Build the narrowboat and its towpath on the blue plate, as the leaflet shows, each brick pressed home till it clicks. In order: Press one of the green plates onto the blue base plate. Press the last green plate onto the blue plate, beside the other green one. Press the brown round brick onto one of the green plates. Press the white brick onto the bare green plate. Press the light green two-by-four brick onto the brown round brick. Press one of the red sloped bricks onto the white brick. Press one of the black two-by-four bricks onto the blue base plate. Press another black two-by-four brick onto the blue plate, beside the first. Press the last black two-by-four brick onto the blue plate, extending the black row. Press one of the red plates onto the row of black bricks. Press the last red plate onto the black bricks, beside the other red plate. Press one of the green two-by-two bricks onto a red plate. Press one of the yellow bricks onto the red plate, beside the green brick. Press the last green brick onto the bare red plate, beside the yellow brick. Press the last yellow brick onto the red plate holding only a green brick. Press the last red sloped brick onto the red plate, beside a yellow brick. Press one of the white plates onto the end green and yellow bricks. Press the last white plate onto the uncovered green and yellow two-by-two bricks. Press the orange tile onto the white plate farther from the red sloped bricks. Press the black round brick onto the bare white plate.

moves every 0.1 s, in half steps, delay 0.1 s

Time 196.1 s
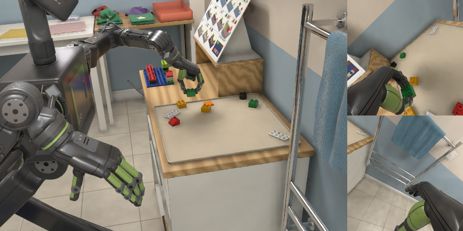C528 R463613384500600500600500500096t515488623i521606624m504606625r487607622l472604602e387615366 L511648578500600500401500488025t515472624i524432625m507432625r490458556l478458551e432606627

L502500609
L496500609
L491500609499498499500
L488500608
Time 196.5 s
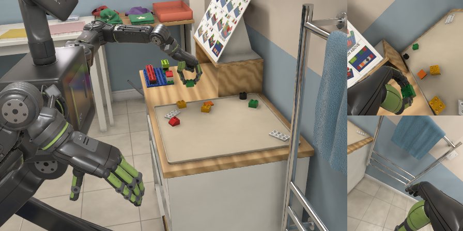C528 R463613385500600500600500500096t515488623i521606624m504606625r487607622l472604602e387615366 L510649601500600500401500488025t515472624i524432625m507432625r490458556l478458551e417603629

L482498605501498499500
L475500604
L470500603501498499500e456492496
L463500602e461498495
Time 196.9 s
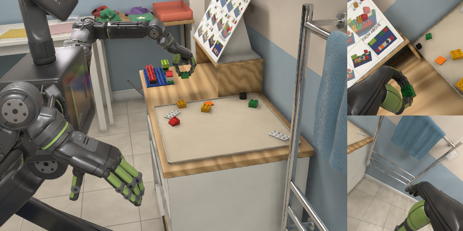C528 R463613385500600500600500500096t515488623i521606624m504606625r487607622l472604602e387615366 L505649624501600500401501487025t515472624i524432625m507432625r490458556l478458551e407600628

L458498600500498500500
L454500598501498501500
L450500594501498501500
L448500591
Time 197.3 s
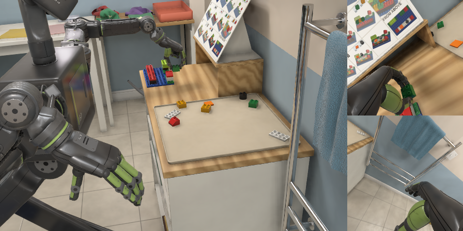C528 R463613385500600500600500500096t515488623i521606624m504606625r487607622l472604602e387615366 L496649646501600501401501485025t515472624i524432625m507432625r490458556l478458551e399599627

L442498588501498499500
L435498586
L432500583
L431500582501498501500
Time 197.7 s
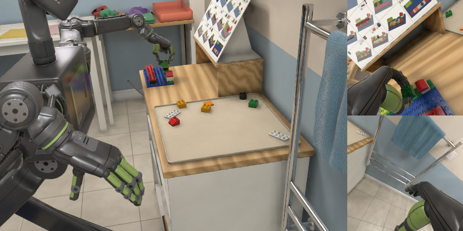C528 R463613385500600500600500500096t515488623i521606624m504606625r487607622l472604602e387615366 L482649665502600501401502484025t515472624i524432625m507432625r490458556l478458551e393599626

L433506577
L436514572
L449526557
L472534531
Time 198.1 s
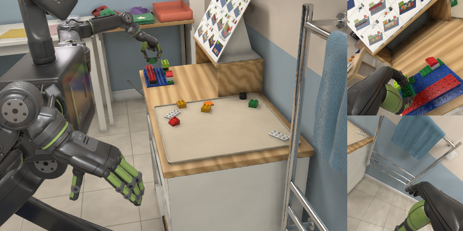C528 R463613385500600500600500500096t515488623i521606624m504606625r487607622l472604602e387615366 L468651681501600501401501483025t515472624i524432625m507432625r490458556l478458551e392601625

L490530512
hold
hold
L503498497
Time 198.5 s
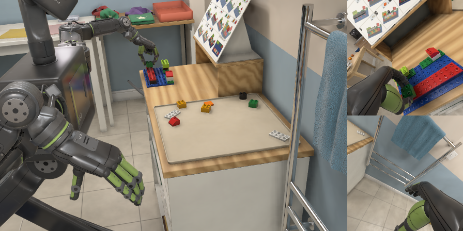C528 R463613385500600500600500500096t515488623i521606624m504606625r487607622l472604602e387615366 L465656684501600501401501483025t515472624i524432625m507432625r490458556l478458551e392602626

hold
L500502497
L500506494t506460481r500499500
L500510494501502499500
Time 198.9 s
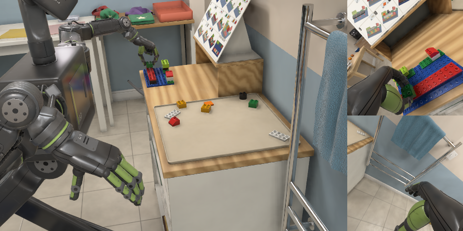C528 R463613385500600500600500500096t515488623i521606624m504606625r487607622l472604602e387615366 L465657684501600501401501483025t515472624i524432625m507432625r490458556l478458551e392602626

L503510500
L504508502
L504504502
L503506503
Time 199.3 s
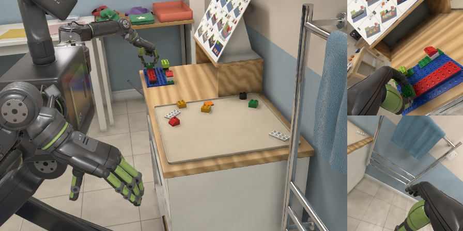C528 R463613384500600500600500500096t515488623i521606624m504606625r487607622l472604602e387615366 L465658684502600502401502484025t516472624i524432625m507432625r490457556l478458551e392603626

L500506503
L499506499
L499506496
L500508494499500501500
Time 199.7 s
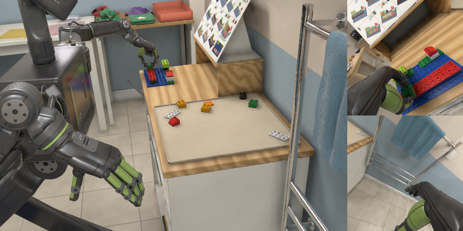C528 R463613384500600500600500500096t515488623i521606624m504606625r487607622l472604602e387615366 L465658684502600502401502484025t516472624i524432625m507432625r490457556l478458551e392603626

L503506497
L504508499
L503514500
L500520500
